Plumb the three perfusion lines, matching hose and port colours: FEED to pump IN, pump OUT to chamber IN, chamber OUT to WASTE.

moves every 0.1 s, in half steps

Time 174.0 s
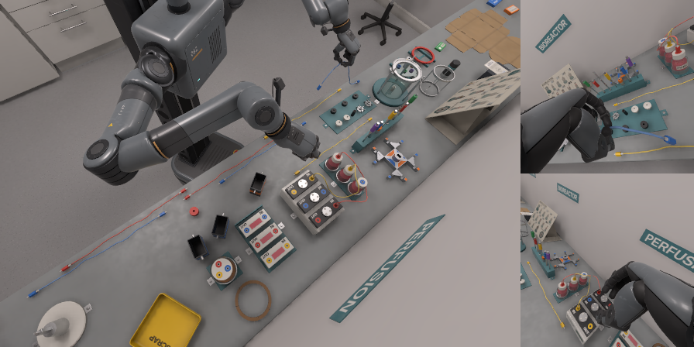C566 R542648336514595527590500456032t516523624i526571625m506571624r487540566e428629311 L603684460501600499413501550000t517464607i524451609m506455565r487458558e522620540

R482468505 L540412538
R484472505 L536412536
R486478503 L530412530
R490482503502500500500 L525408522500498502500
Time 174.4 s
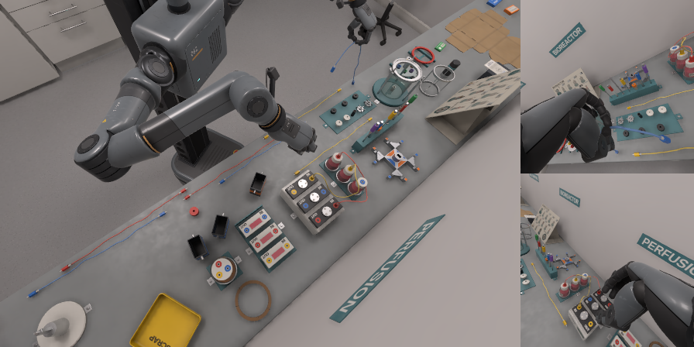C566 R538642338513595528590500456032t516523624i526571625m506571624r487540566e425626311 L611664468500600499413501550000t517464607i524451609m506455565r487458558e521617539

R492488502 L517406513
R496492500 L512406505502498500500
R498496500 L504404496
L499400488
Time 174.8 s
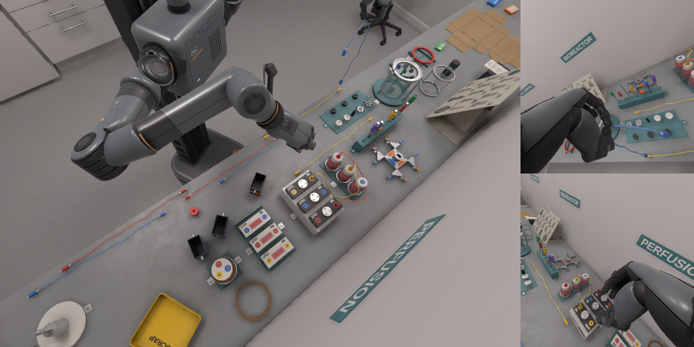C566 R537640338513595528590500456032t516523624i526571625m506571624r487540566e424625312 L614643470500600500413500549000t517463607i524451609m506455565r487458558e524617537

L493400482500498500500
L491402477e530490472
L488402471500498500500e532486466
L484404465500496500500e536488460
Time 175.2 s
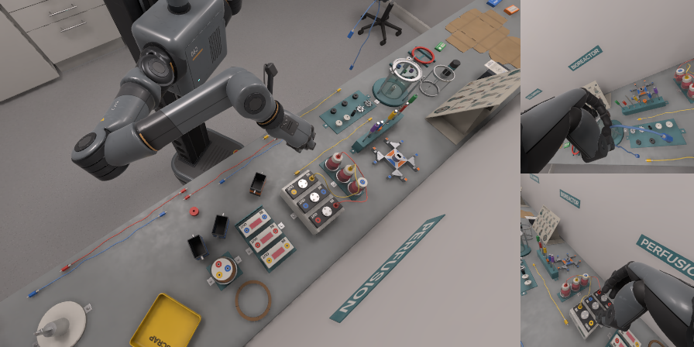C566 R537640338513595528590500456032t516523624i526571625m506571624r487540566e425625312 L612621465500600499412500548000t517464607i524451609m506455565r487458558e531615531

L482416459e537488456
L479426451500496498500e537486452
L473440442502496498500
L468454434502494500500
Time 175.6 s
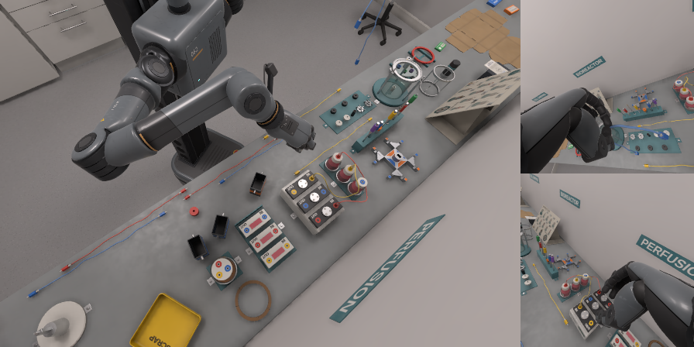C566 R537640338513595528590500456032t516523624i526571625m506571624r487540566e425625312 L607605454500600500411500545000t517464607i524451609m506455565r487458558e539612520

L464466426500494500500
L463478420500494500500
L461490417500494500500
L461496414500494500500
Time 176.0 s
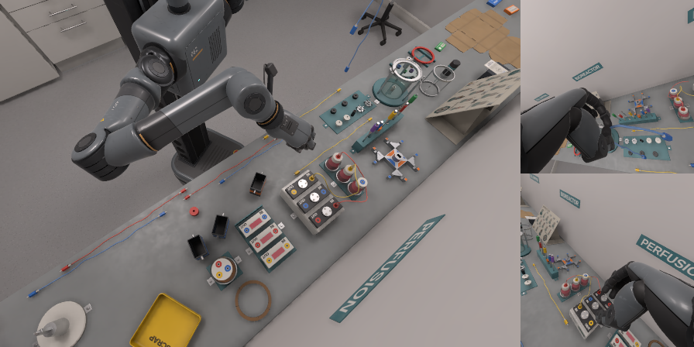C566 R537640338513595528590500456032t516523624i526571625m506571624r487540566e425625312 L598599437500600500409500541000t517464607i524451609m506455565r487458558e544610509

L461500414498494500500e515484453
L459502413498494500500
L459506415500494500500
L461514417500494500500
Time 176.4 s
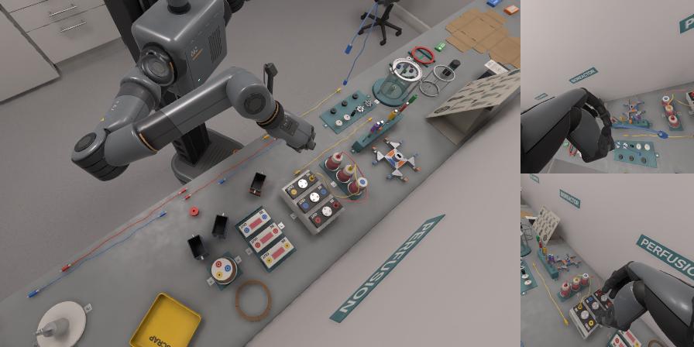C566 R537640338513595528590500456032t516523624i526571625m506571624r487540566e425625312 L589600418500600500407500536000t517464607i524451609m506455565r487458558e548607498

L465524422
L468534428498496500500
L472538440498496500500e506502468
L475540450500496500500
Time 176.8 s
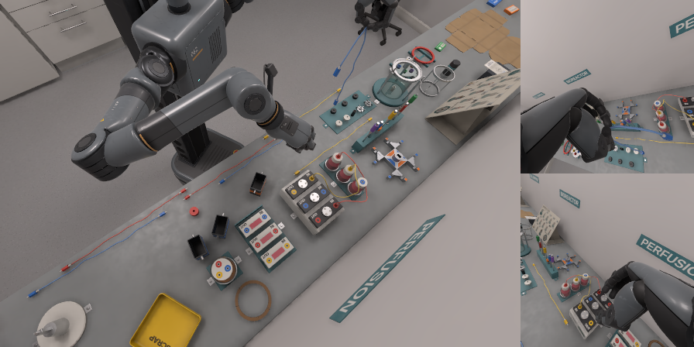C566 R537640338513595528590500456032t516523624i526571625m506571624r487540566e425625312 L582607402500600499406500533000t517464607i524451609m506455565r487458558e550607488

L480540461
L486538471500498500500
L491530481
L495522488
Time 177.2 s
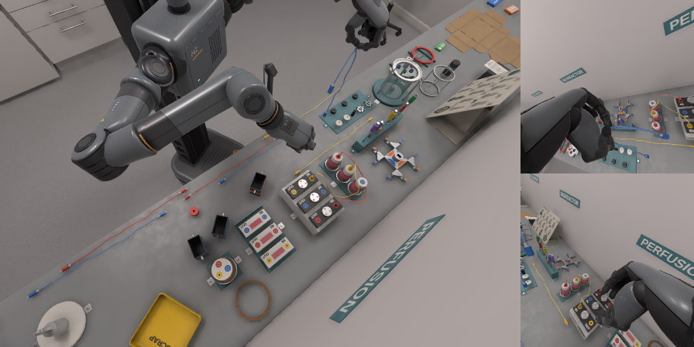C566 R537640338513595528590500456032t516523624i526571625m506571624r487540566e425625312 L578615395500600500405500531000t517464607i524451609m506455565r487458558e551609485

L496512494
L498504498
hold
hold
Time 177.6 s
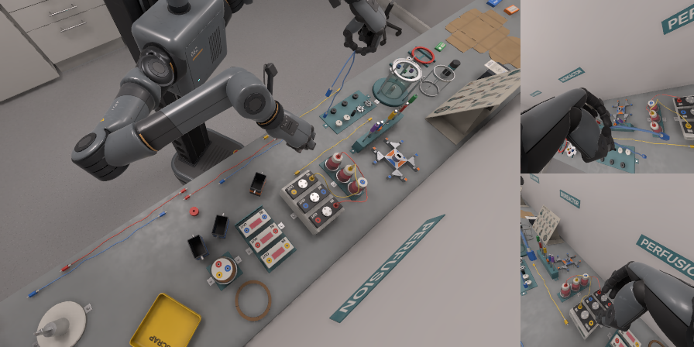C566 R537640338513595528590500456032t516523624i526571625m506571624r487540566e425625312 L578616394500600500405500531000t517464607i524451609m506455565r487458558e551610484

hold
hold
hold
R500500502
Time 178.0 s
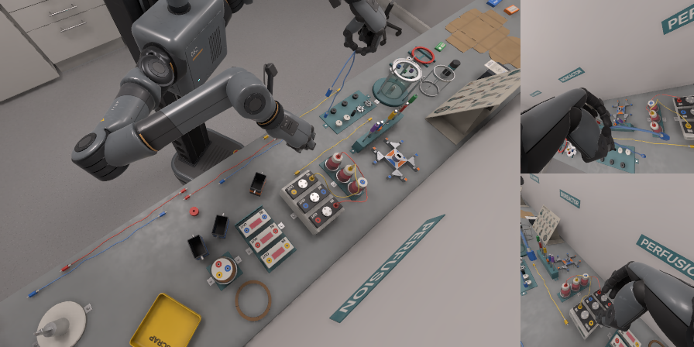C566 R537640338513595528590500456032t516523624i526571625m506571624r487540566e425625312 L578616394500600500405500531000t517464607i524451609m506455565r487458558e551610484

hold
hold
hold
L500500500500498500500 B501500496
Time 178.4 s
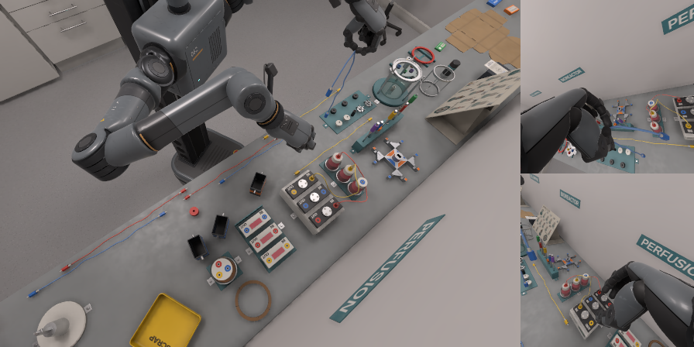C566 R537640338513595528590500456032t516523624i526571625m506571624r487540566e425625312 L578616394500600500405500531000t517464607i524451609m506455565r487458558e551610484

B503500484
R502500500 B505500467
R500500496 L498500494 B507500452
B510499441
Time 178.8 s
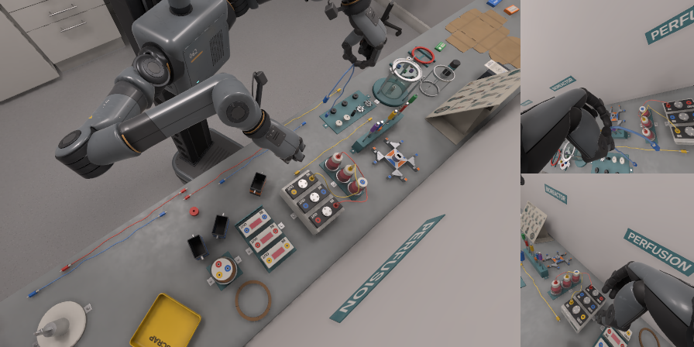C566 R528640327516595527585500447032t516523624i526571625m506571624r487540566e416625312 L574616378500600499409500541000t517464607i524451609m506455565r487458558e556610473

R494502494 B511499434
L498498498 B511499431
B511499433
B511499439
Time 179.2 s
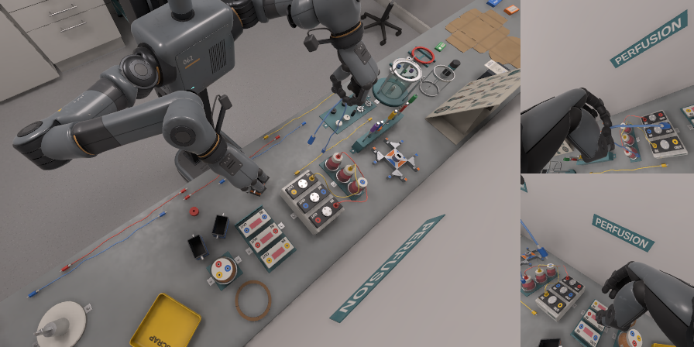C566 R506640308522595523572500431032t516523624i526571625m506571624r487540566e393625318 L562616348500600500419500559000t517464607i524451609m506455565r487458558e564610446

R500498502 B509499448
B506500462
R502498502 L502500504 B504500478
R504498506
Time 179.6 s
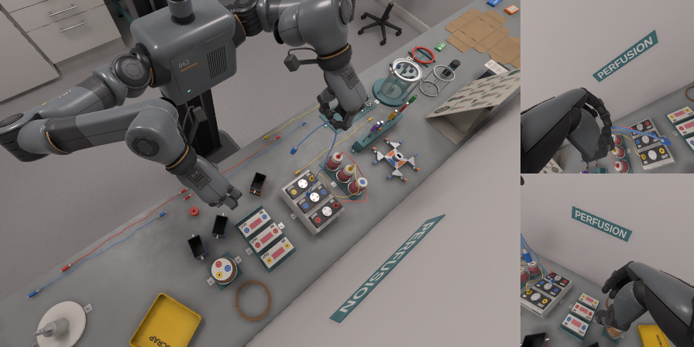C566 R494640300524595521564500423032t516523624i526571625m506571624r487540566e381625323 L554616335500600500426500567000t517464607i524451609m506455565r487458558e567610428

R506498506
L504500504
L502500502
hold
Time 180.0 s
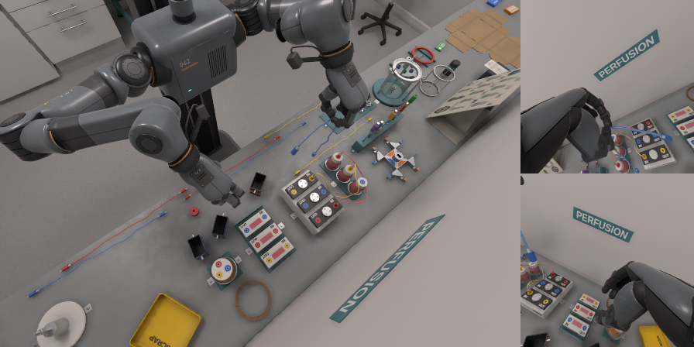C566 R495640301524595521565500424032t516523624i526571625m506571624r487540566e382625322 L555616336500600500425500566000t517464607i524451609m506455565r487458558e567610429

hold
hold
hold
hold
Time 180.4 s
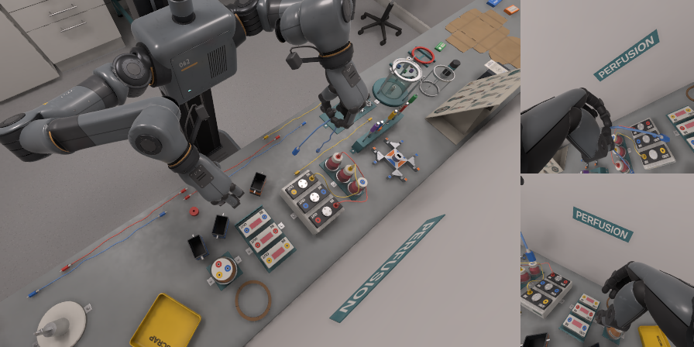C566 R495640301524595521565500424032t516523624i526571625m506571624r487540566e382625322 L555616336500600500425500566000t517464607i524451609m506455565r487458558e567610429

hold
hold
hold
R508502506
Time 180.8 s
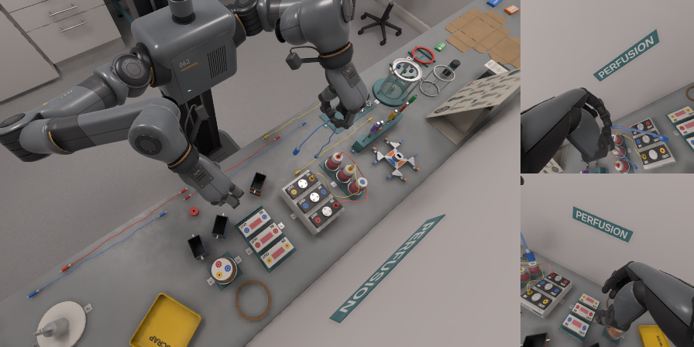C566 R495640301524595520565500424032t516523624i526571625m506571624r487540566e382625322 L555616336500600500425500566000t517464607i524451609m506455565r487458558e567610429

R517504515
R530508528
R544512537
R557516548 L502500502
